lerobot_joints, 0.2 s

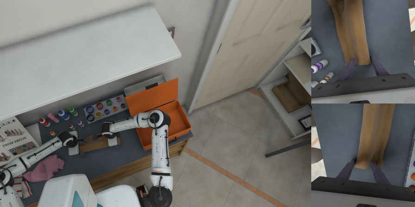R joints 96 25 -121 98 92 -61 -9, 441 -116 14, 0 0 -100, 99 -16 0, 64. L joints 92 21 -115 89 92 -65 -33, 474 95 14, 0 0 -100, -99 16 0, 61. Torso joints 352. Base. Camera 63 -234 1281, 38 -15 -91, -38 -93 -1
{"right_j1.pos": 96.2, "right_j2.pos": 25.1, "right_j3.pos": -121.1, "right_j4.pos": 98.5, "right_j5.pos": 91.6, "right_j6.pos": -61.3, "right_j7.pos": -9.5, "right_grip.pos": 50, "left_j1.pos": 91.8, "left_j2.pos": 21.4, "left_j3.pos": -115.4, "left_j4.pos": 88.5, "left_j5.pos": 92.5, "left_j6.pos": -65.1, "left_j7.pos": -33.1, "left_grip.pos": 47, "t1.pos": 351.6, "forward.pos": 0.0, "left.pos": 0.0, "turn_left.pos": 0.0}

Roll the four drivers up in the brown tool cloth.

{"right_j1.pos": 96.2, "right_j2.pos": 25.1, "right_j3.pos": -121.1, "right_j4.pos": 98.5, "right_j5.pos": 91.6, "right_j6.pos": -61.3, "right_j7.pos": -9.5, "right_grip.pos": 45, "left_j1.pos": 91.7, "left_j2.pos": 21.4, "left_j3.pos": -115.4, "left_j4.pos": 88.4, "left_j5.pos": 92.4, "left_j6.pos": -65.1, "left_j7.pos": -33.1, "left_grip.pos": 43, "t1.pos": 351.6, "forward.pos": 0.2, "left.pos": 0.0, "turn_left.pos": 0.0}
